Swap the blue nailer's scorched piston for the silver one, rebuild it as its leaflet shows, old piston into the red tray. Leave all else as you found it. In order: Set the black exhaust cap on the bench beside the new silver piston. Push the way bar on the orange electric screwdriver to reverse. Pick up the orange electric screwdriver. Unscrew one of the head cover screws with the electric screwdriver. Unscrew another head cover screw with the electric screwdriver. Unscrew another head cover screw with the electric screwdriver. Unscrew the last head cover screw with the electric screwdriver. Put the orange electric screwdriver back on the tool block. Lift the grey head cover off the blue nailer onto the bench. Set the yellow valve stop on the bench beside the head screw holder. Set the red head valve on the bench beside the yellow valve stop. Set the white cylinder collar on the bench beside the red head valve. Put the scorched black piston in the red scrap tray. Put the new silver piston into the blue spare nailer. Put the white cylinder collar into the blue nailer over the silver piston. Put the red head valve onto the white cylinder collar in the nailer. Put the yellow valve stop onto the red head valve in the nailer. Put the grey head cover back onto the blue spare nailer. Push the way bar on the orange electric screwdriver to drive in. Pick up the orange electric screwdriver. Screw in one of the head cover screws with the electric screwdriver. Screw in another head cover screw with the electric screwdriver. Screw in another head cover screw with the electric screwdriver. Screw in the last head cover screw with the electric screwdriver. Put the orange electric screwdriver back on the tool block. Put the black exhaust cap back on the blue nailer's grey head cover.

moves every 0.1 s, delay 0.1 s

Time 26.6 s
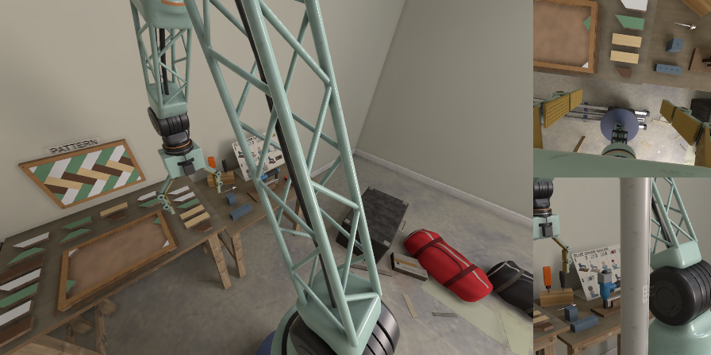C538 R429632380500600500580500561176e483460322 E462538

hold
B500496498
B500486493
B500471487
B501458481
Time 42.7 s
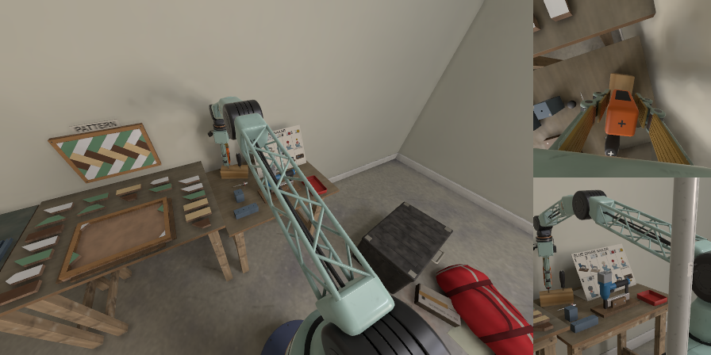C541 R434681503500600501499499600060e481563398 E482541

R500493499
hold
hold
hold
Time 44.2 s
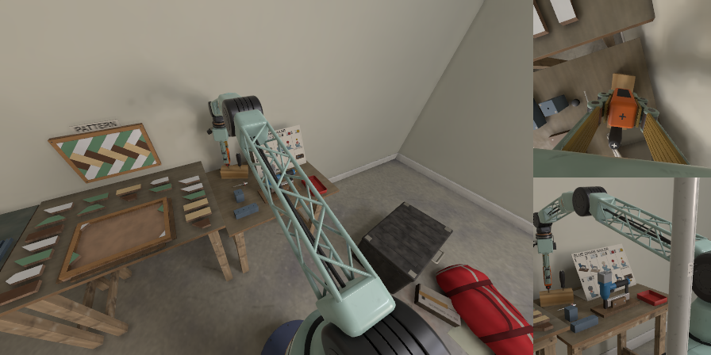C541 R434678502500600500499500600041e481562398 E482541

R500472500
R500463500
R500454500
R500446499499502500500
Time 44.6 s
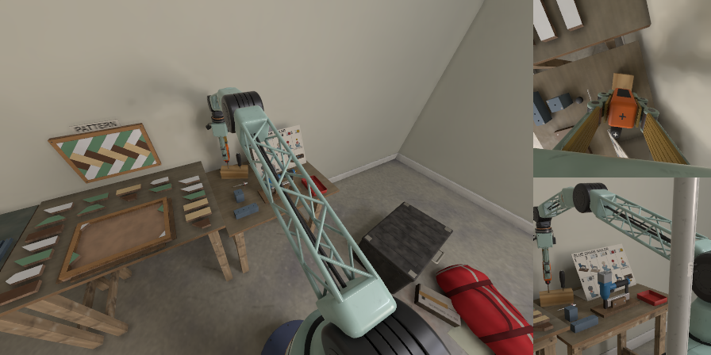C541 R434666502500600501499499600041e482555396 E482541

R500445499499507500500
R501447499499512500500
R505446497499515500500
R508447495499516500500
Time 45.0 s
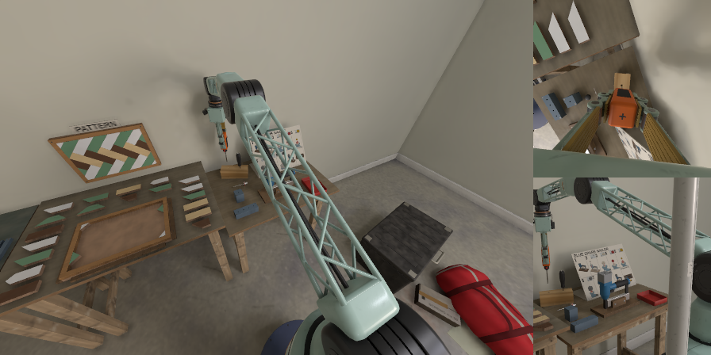C541 R435643502500600501512499599041e483546394 E482541

R514451489499517499500
R520455485499518499500
R526461481499519500500
R531467478499518500500
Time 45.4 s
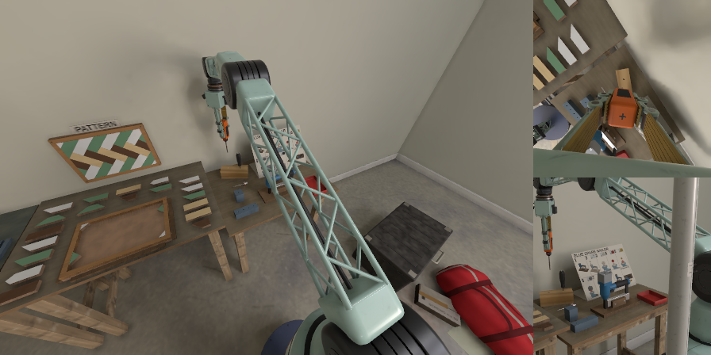C541 R441623497500600501537499593041e489528387 E482541

R537476475499517500500
R541482471499517500500
R543488469499516499500
R544492469498515499500
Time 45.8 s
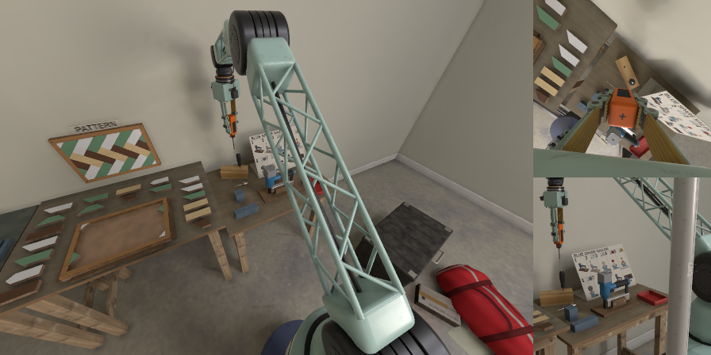C541 R459614484499600502562499578041e500503375 E482541

R544496470498515499500
R544498469498514499500
R544498469498514499500
R544498469498514499500
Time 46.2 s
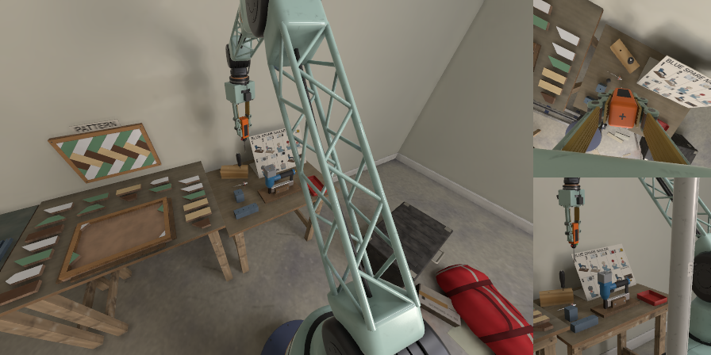C541 R476614472499600502576500565041e511487363 E482541

R544498469498514499500
R542498470498513498500
R535501476498511498500
R525506483498508499500
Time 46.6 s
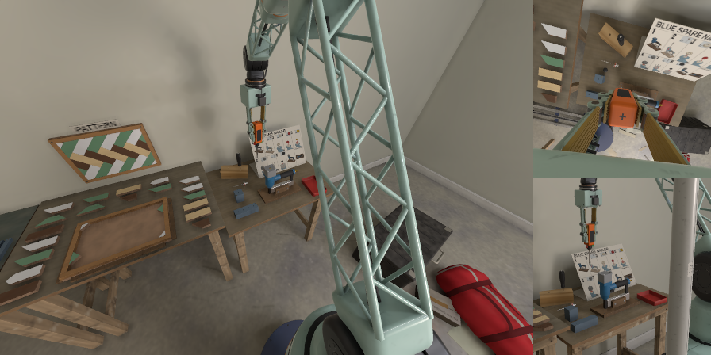C541 R494614459499600502588500548041e521477354 E482541

R515512490498505499500
R506513496
R500509500
hold
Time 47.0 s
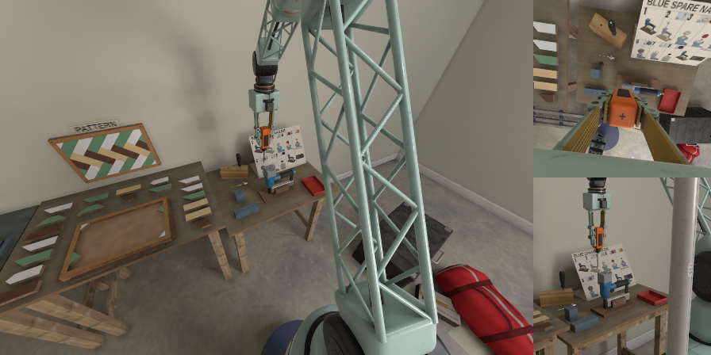C541 R499619455499600500590501543041e522477354 E482541

hold
R500499500
hold
hold
hold
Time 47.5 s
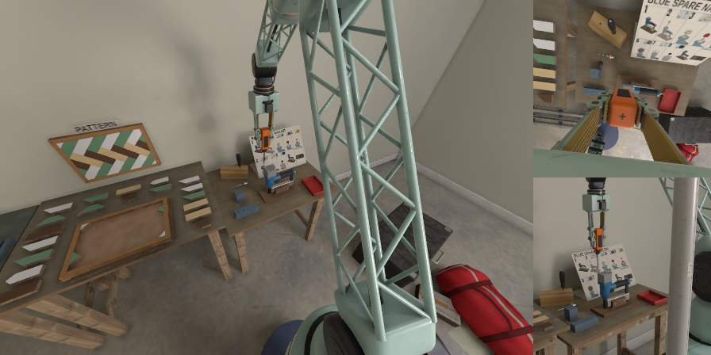C541 R499619455500600500590500543041e522477354 E482541

R500502500
R501505499
R501506499
R501505500
R500505500
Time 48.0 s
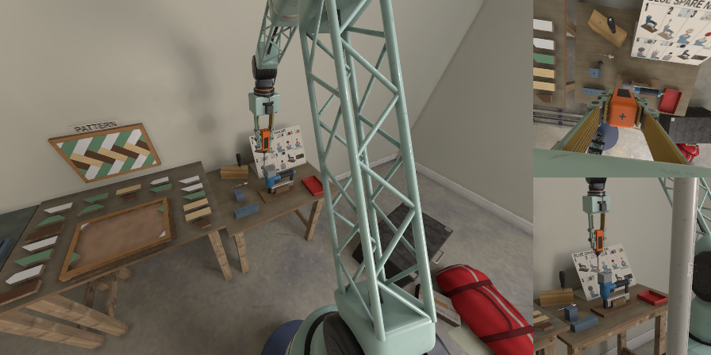C541 R499621455500600500590500543041e522478355 E482541

R500506500
R500507499
R500507499
R500507499
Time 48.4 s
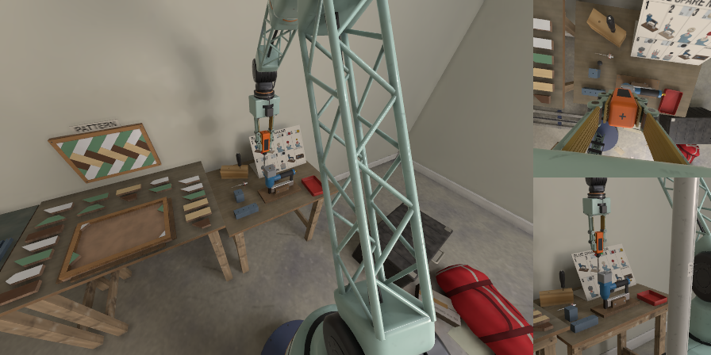C541 R499623455500600500590500543041e522478356 E482541

hold
hold
hold
hold
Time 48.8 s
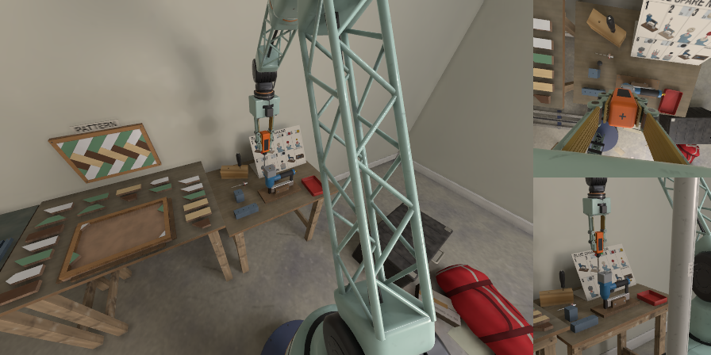C541 R499623455500600500590500543041e522478356 E482541

hold
hold
hold
hold
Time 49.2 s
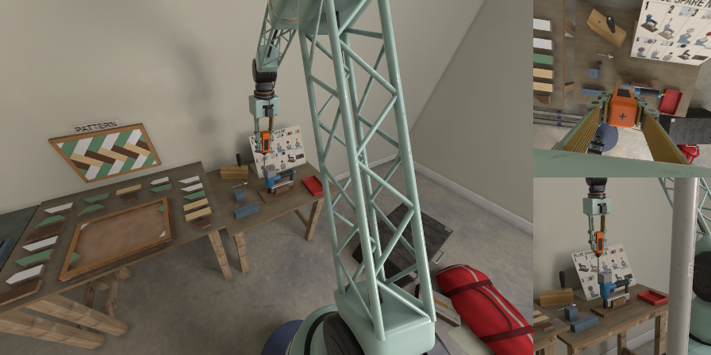C541 R499623455500600501590500543041e522478356 E482541

hold
hold
hold
hold
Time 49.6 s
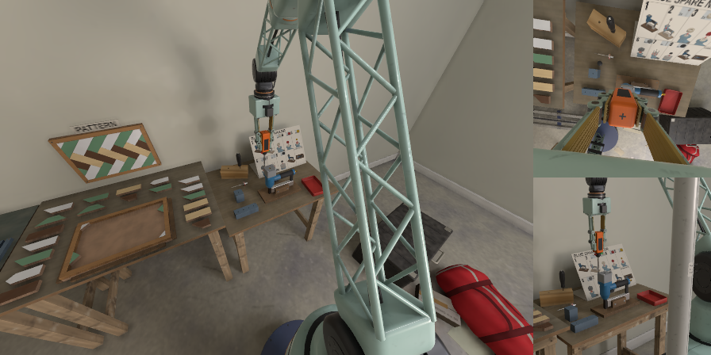C541 R499623455500600501590500543041e522478356 E482541

hold
hold
hold
hold
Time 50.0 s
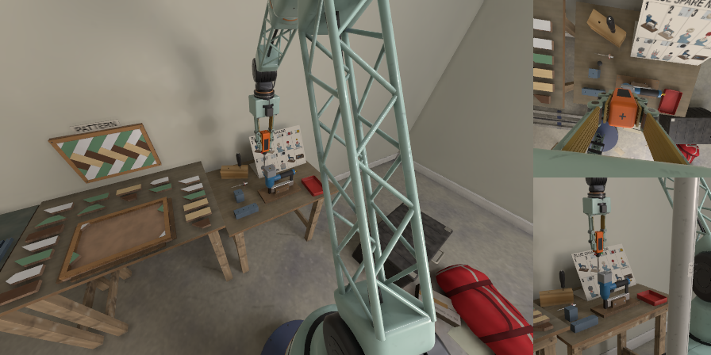C541 R499623455500600501590500543041e522478356 E482541

R500509499
R500509499
hold
R500509500
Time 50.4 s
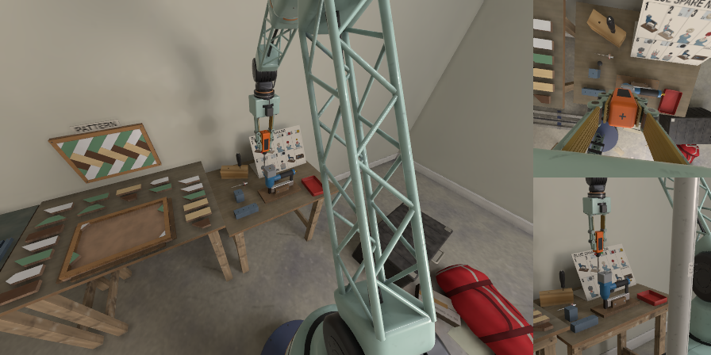C541 R499623455500600501590500543041e522478356 E482541

hold
R500509499
R500509499
hold
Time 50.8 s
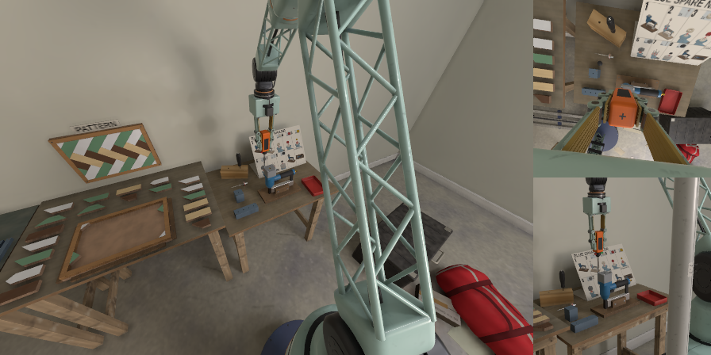C541 R499622455500600500590500543041e522478356 E482541

hold
hold
hold
hold
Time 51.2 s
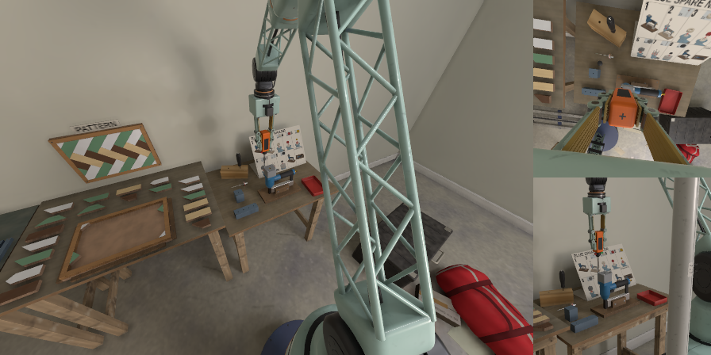C541 R499622455500600500590500543041e522478356 E482541

hold
hold
hold
hold
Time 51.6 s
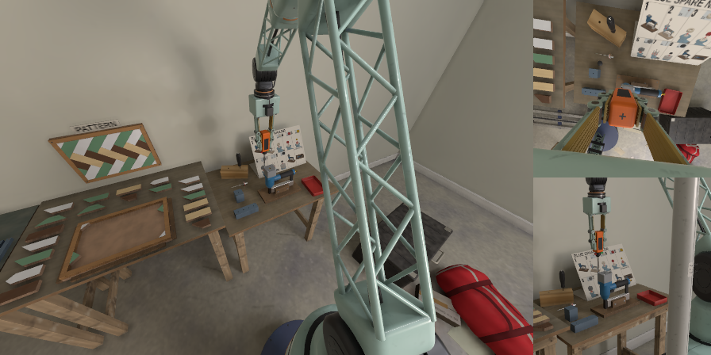C541 R499622455500600500590500543041e522478356 E482541

R500508499
hold
hold
R500508500
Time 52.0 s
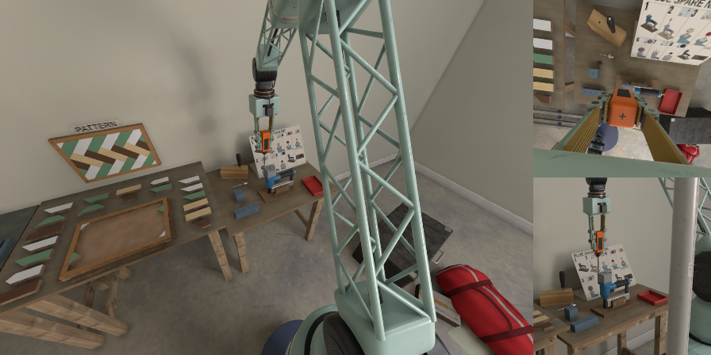C541 R499622455500600501590500543041e522478356 E482541

hold
hold
hold
R500504499
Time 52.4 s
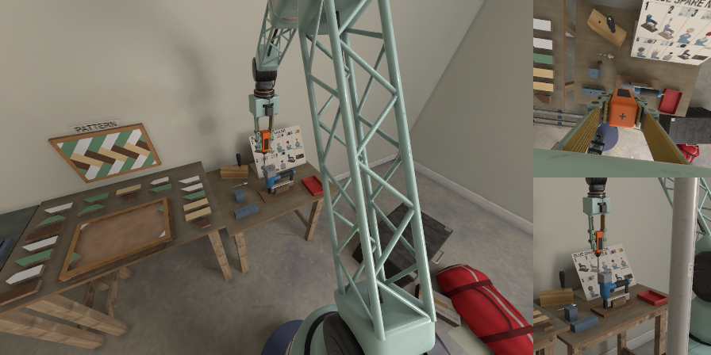C541 R499622455500600500590500543041e522478356 E482541

R500499499
R500494499
R500488500
R500486500
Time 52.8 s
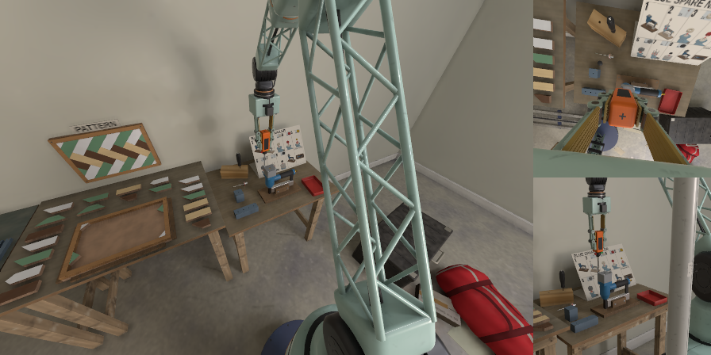C541 R499621455500600500590500543041e522477354 E482541

R501488501
R506493504
R513497507
R521500511
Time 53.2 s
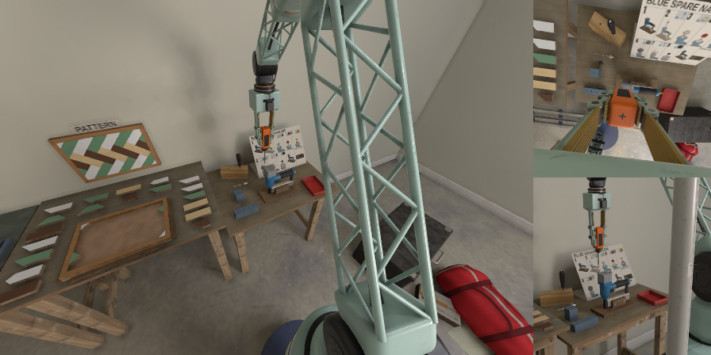C541 R501617456500600500590500543041e524477354 E482541

R525501512
R519505509
R510509505
R503506502
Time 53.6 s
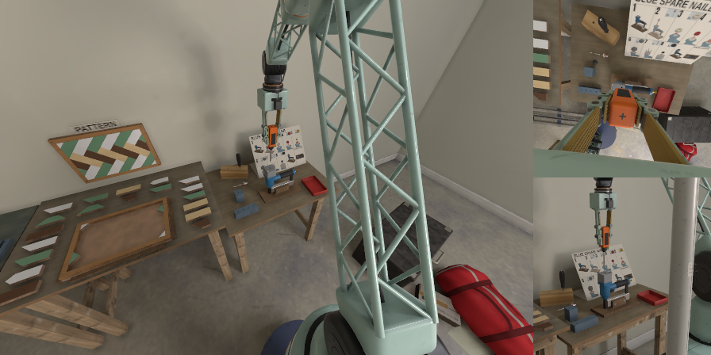C541 R510620460499600499590502543041e528479358 E482541

hold
hold
hold
R500503500
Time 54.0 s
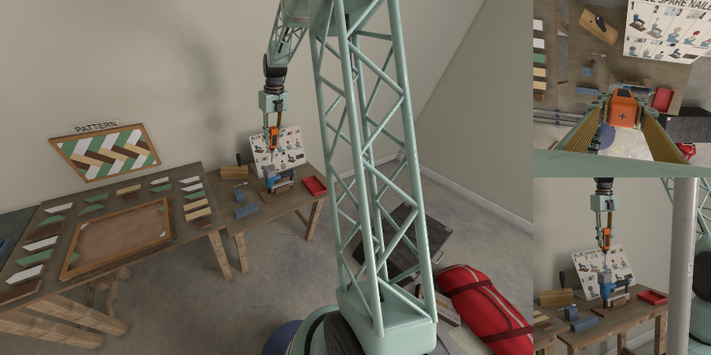C541 R510620460500600500590500543041e528479358 E482541

R500506500
R500507501
R500507500
R500508499
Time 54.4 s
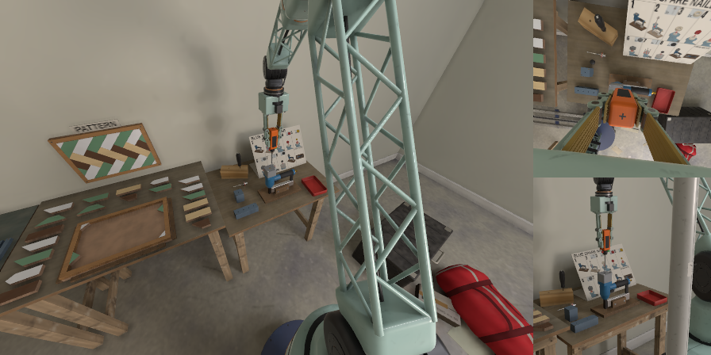C541 R510623460500600500590500543041e527480359 E482541

R500508499
R500508499
hold
hold
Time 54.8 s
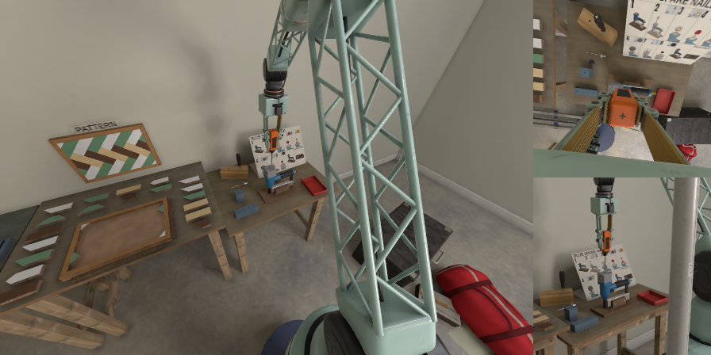C541 R510623460500600500590500543041e527480359 E482541

hold
hold
hold
hold
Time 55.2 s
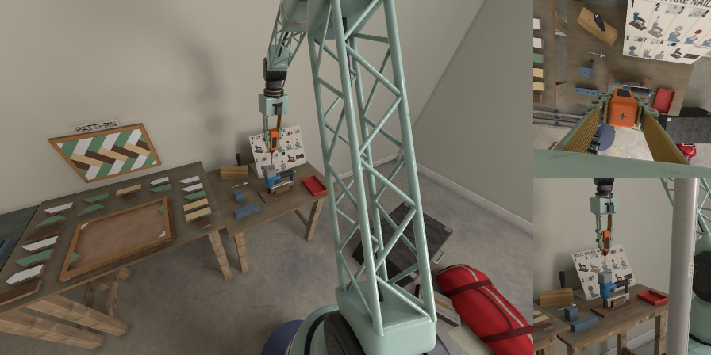C541 R510623460500600500590500543041e527480359 E482541

hold
hold
hold
hold
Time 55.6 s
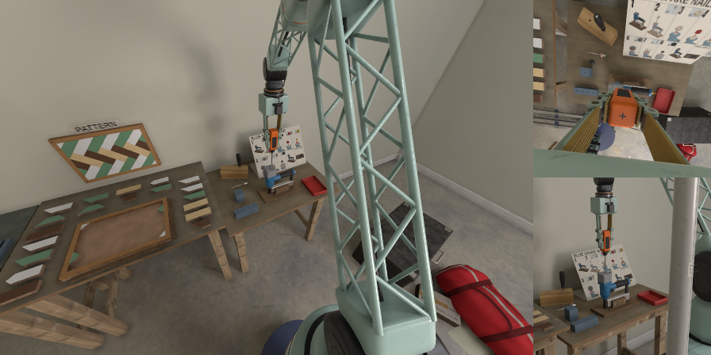C541 R510623460500600500590500543041e527480359 E482541

hold
R500509499
hold
hold
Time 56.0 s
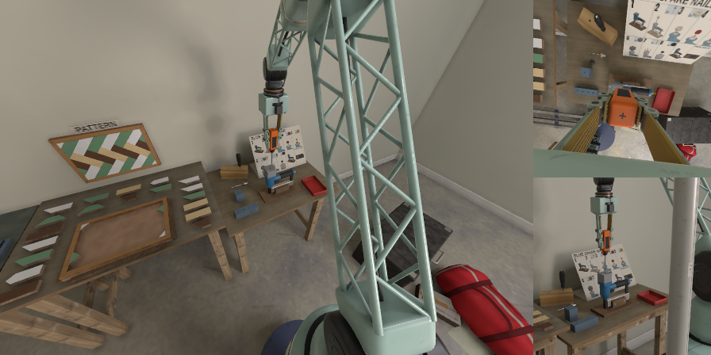C541 R510623460500600501590500543041e527480359 E482541

R500509499
hold
hold
hold
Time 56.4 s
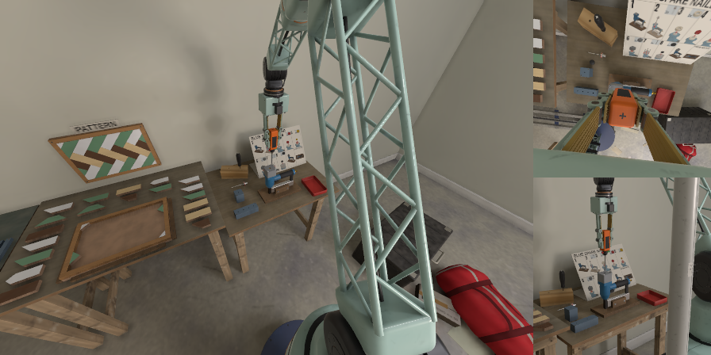C541 R510623460500600501590500543041e527480359 E482541

R500509499
hold
hold
hold
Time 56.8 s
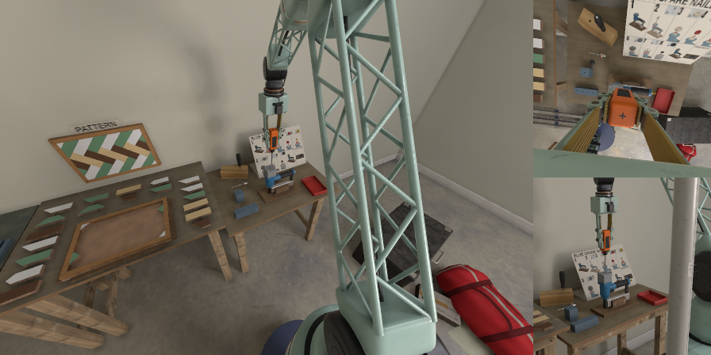C541 R510622460500600501590500543041e527480359 E482541

hold
hold
R500509500
hold
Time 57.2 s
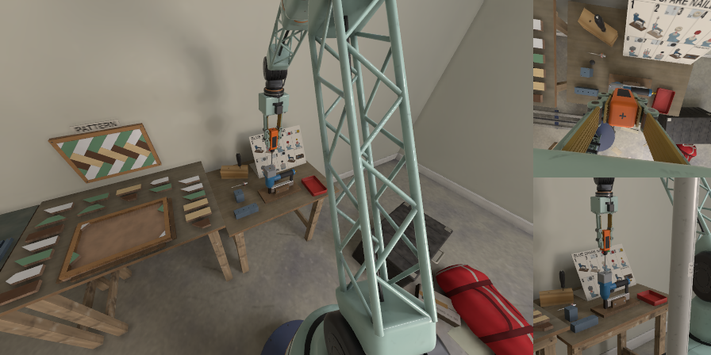C541 R510622460500600500590500543041e527480359 E482541

hold
hold
hold
hold
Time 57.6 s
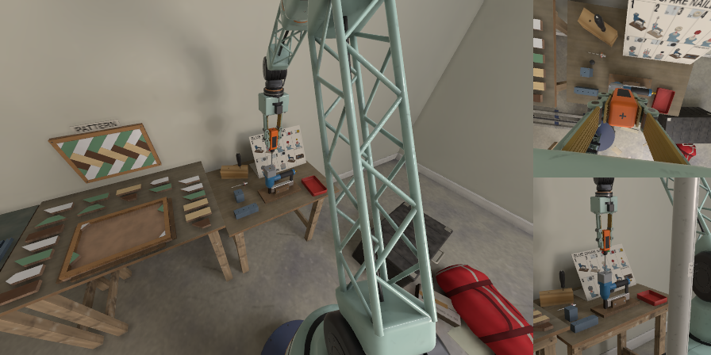C541 R510622460500600500590500543041e527480359 E482541

hold
hold
hold
hold
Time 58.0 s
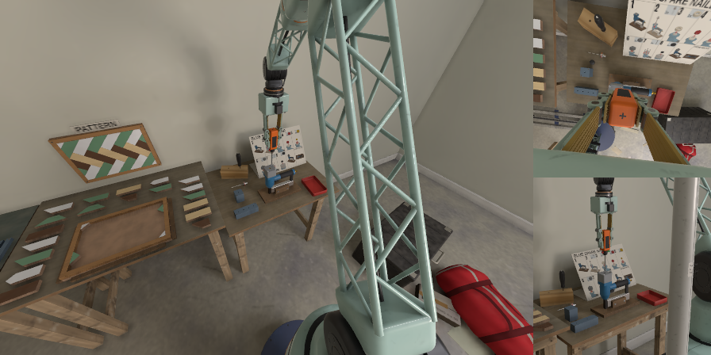C541 R510622460500600500590500543041e527480359 E482541

hold
R500508499
hold
hold
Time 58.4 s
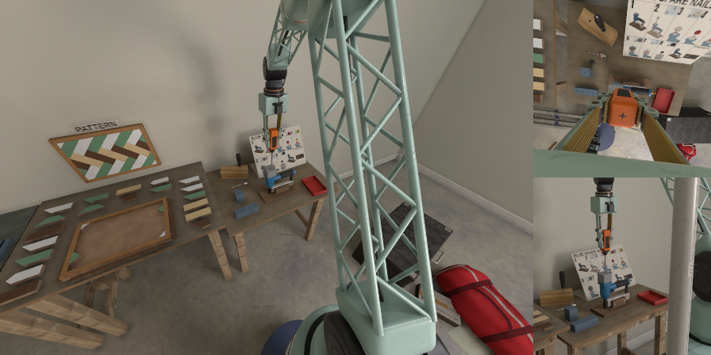C541 R510622460500600500590500543041e527480359 E482541

hold
hold
hold
hold
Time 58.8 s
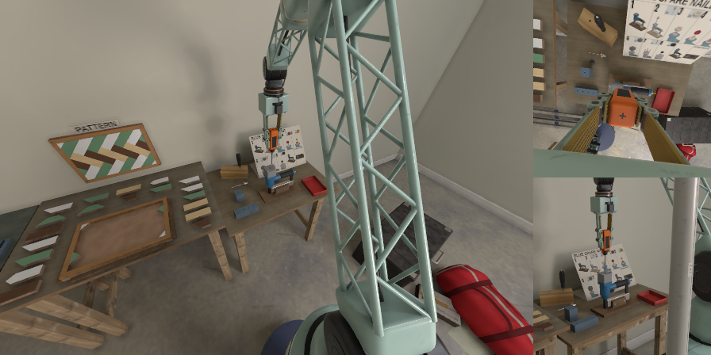C541 R510622460500600501590500543041e527480359 E482541

R500504499
R500500500
R500494500
R500489499
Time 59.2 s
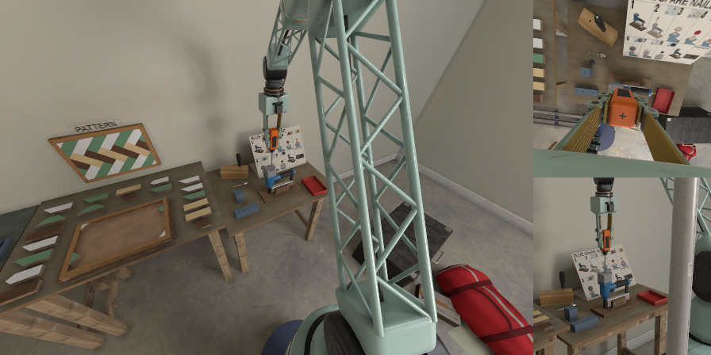C541 R510622460500600500590500543041e527479358 E482541

R500486499
R500488499
R503492495
R506497488
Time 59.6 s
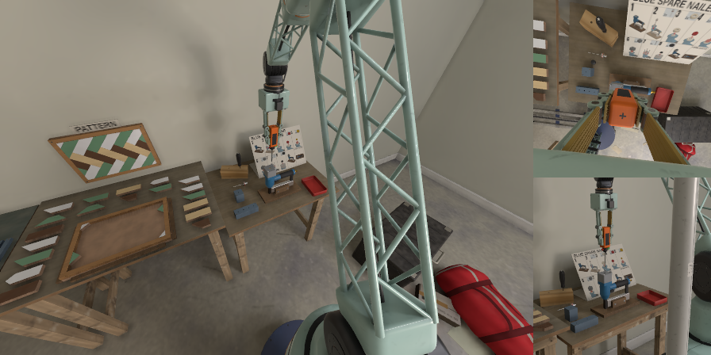C541 R510617459500600500590500543041e528477356 E482541

R510499480
R512501475
R510504480
R505508490
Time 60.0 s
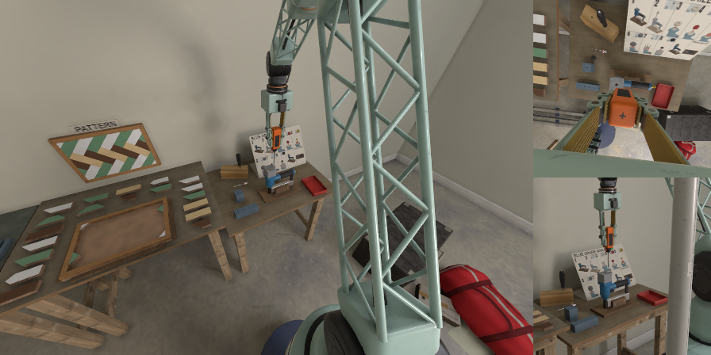C541 R514618451499600501590500543041e530472350 E482541

R502507498498500499500
hold
R500499500
hold
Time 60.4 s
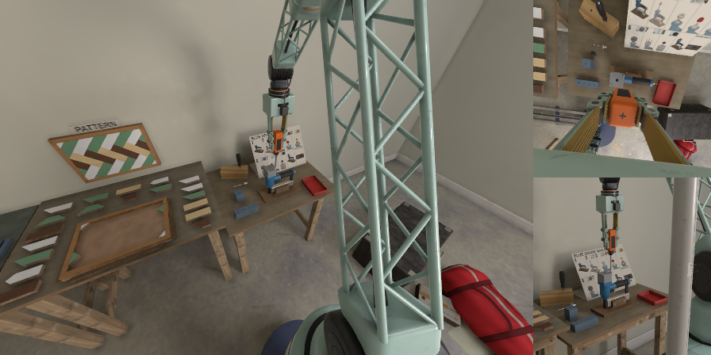C541 R515620449500600500590500543041e530473351 E482541

hold
hold
R499502500
R499505501
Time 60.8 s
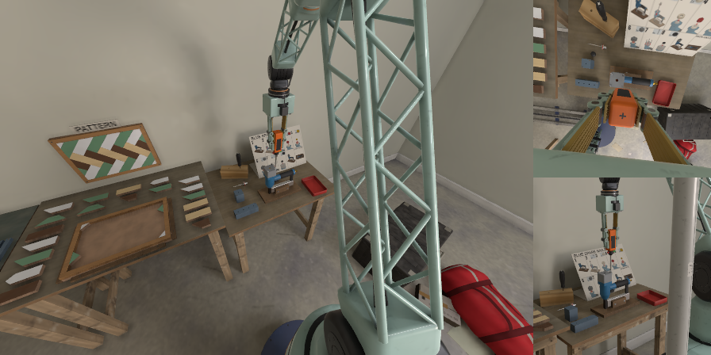C541 R515621450500600500590500543041e530473351 E482541

R500507501
R500507500
R500508499
R500508499
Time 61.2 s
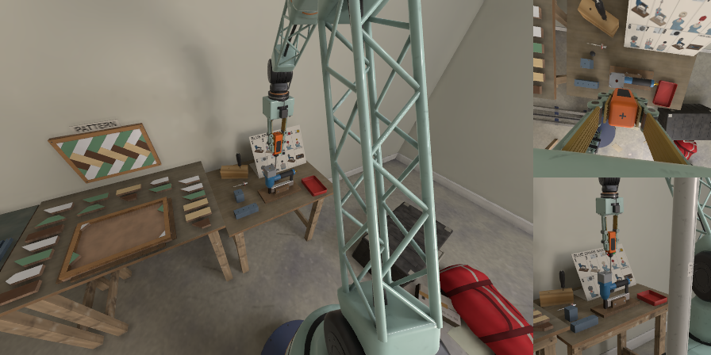C541 R515624450500600500590500543041e530474352 E482541

R500508499
hold
hold
hold
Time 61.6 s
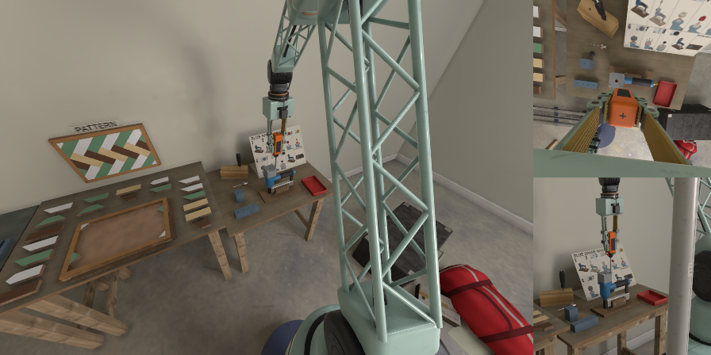C541 R515623450500600500590500543041e530474352 E482541

hold
hold
hold
hold
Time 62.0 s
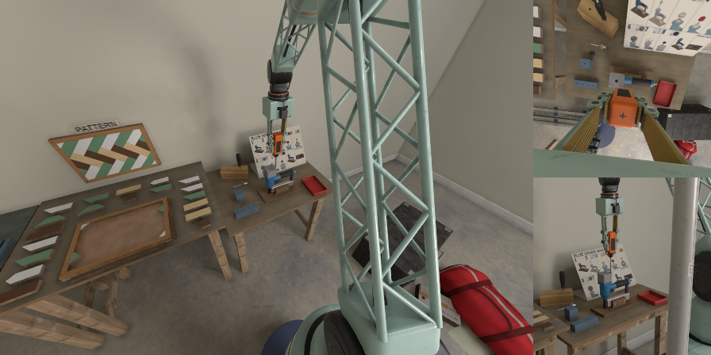C541 R515623450500600500590500543041e530474352 E482541

hold
hold
hold
hold
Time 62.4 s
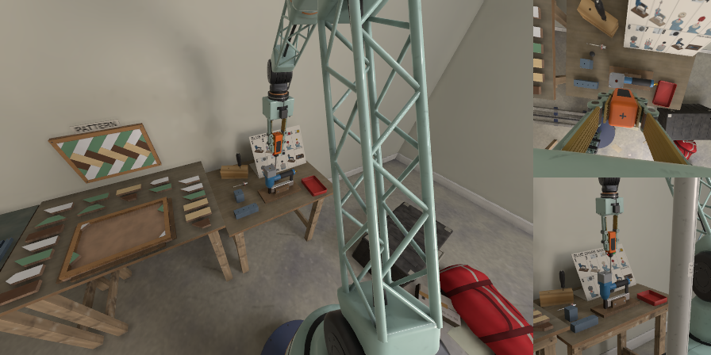C541 R515623450500600500590500543041e530474352 E482541

hold
hold
R500509499
hold
